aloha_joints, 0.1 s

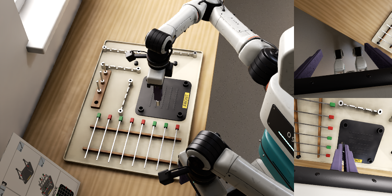R joints 120 90 -103 121 -82 104 -111, 328 -417 111, 1 -1 -100, -61 -80 0, 6. L joints 128 11 -100 76 -53 97 -117, 441 24 263, 0 0 -100, 0 -100 0, 128. Torso joints 260. Camera 704 362 1260, -24 -55 -80, -90 44 -4
[2.236, 0.194, -1.753, 1.320, -0.928, 1.697, -2.034, 1.00, 2.099, 1.573, -1.799, 2.112, -1.432, 1.822, -1.935, 0.04, 0.260]

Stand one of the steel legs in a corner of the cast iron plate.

[2.237, 0.194, -1.753, 1.322, -0.929, 1.696, -2.033, 1.00, 2.105, 1.639, -1.753, 2.291, -1.363, 1.857, -1.804, 0.00, 0.260]
